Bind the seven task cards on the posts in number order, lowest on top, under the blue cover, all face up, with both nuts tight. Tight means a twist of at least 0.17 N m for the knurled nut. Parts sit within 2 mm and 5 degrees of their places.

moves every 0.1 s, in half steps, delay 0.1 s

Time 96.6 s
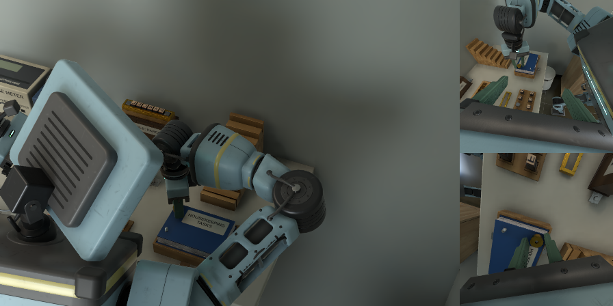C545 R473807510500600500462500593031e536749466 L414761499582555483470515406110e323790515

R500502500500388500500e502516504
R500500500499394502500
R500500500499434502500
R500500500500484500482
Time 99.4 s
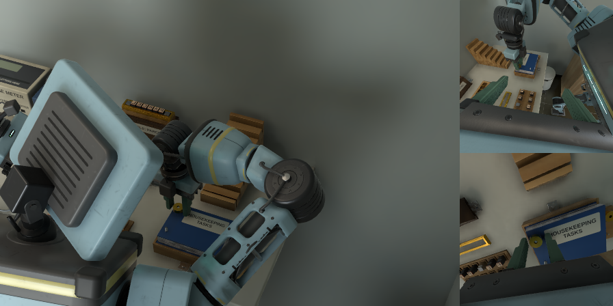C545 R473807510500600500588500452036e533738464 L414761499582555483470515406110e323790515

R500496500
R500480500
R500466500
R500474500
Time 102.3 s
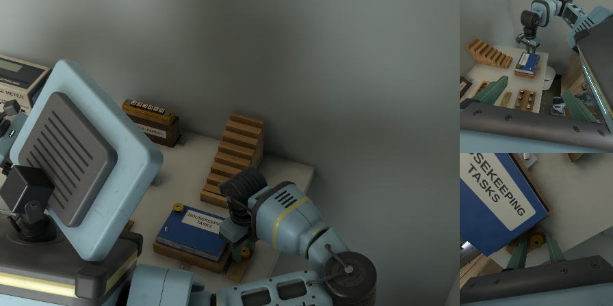C545 R512819488500600499570500571036e557760426 L414761499582555483470515406110e323791515

R500498500500500500464
hold
R500500500
hold
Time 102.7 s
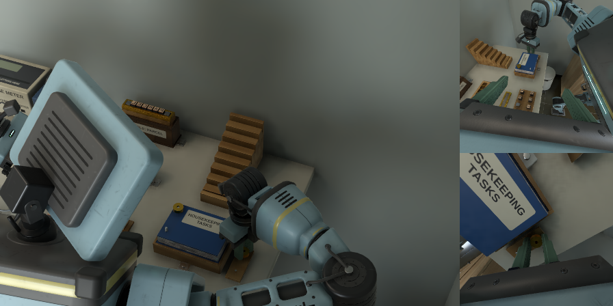C545 R512819488500600499570500571022e557760426 L414761499582555483470515406110e323790515

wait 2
R500478500500498500500
R500454500500490500500
R497440500500460500500e498490503
R493436502500426500500
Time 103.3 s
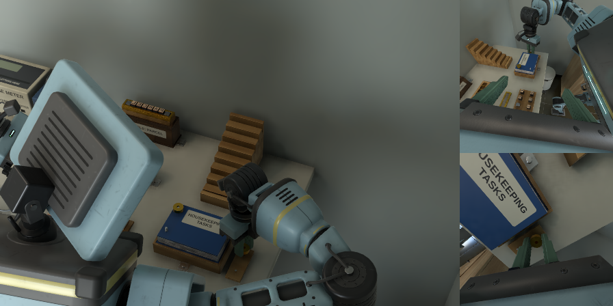C545 R511812488500600500565500576022e557758426 L414761499582555483470515406110e323790515

R486444505500408500500
R478454506499402502500
R466468505499400502500
R455480506499400502500e489482534
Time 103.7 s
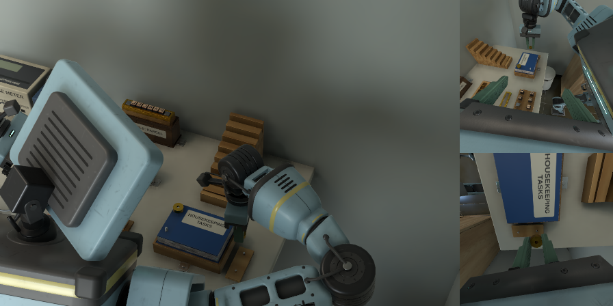C545 R508802489500600500511500599022e555754429 L414761499582555483470515406110e323790515

R447490508499400502500e488488543
R443496510499400502500e485486546
R440498510502400501500e482486547
R438500509502400501500
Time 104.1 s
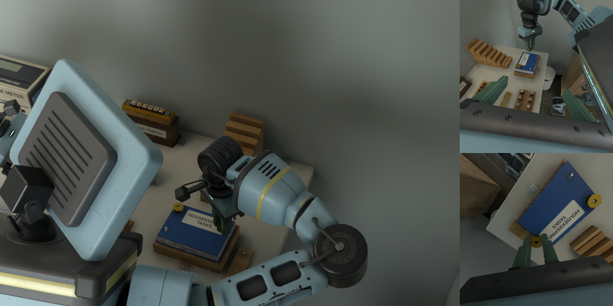C545 R497799491500600500439501579022e552750438 L414761499582555483470515406110e323790515

R441500508499402502500
R440502510499402502500
R440504510499400502500e471496556
R441506508499400502500e468500556
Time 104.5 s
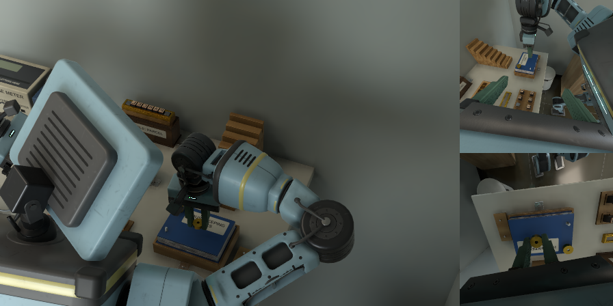C545 R482799493500600500400500507022e545747452 L414761499582555483470515406110e323790515

R443510510499404502500e469504554
R447510510500410500500e470504550
R460508507500430500500
R472506504500452500500
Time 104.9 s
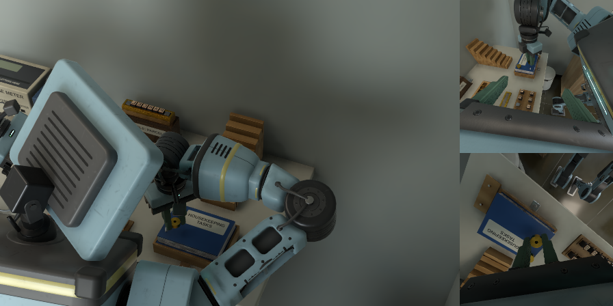C545 R471801495500600500416500446022e540747461 L414761499582555483470515406110e323790515

R486502502500476500500
hold
hold
hold
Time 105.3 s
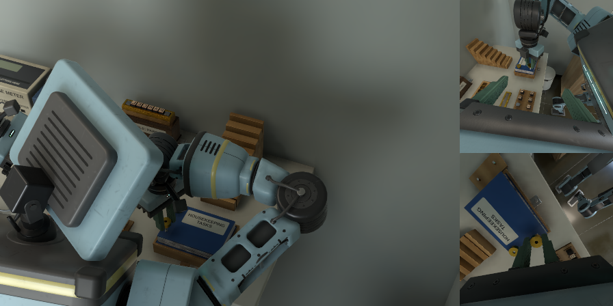C545 R467801496501600500430500429022e537747464 L414761499582555483470515406110e323790515

R501506498499488502500
R501512498499478502500
R500514500500484500500
R498510503
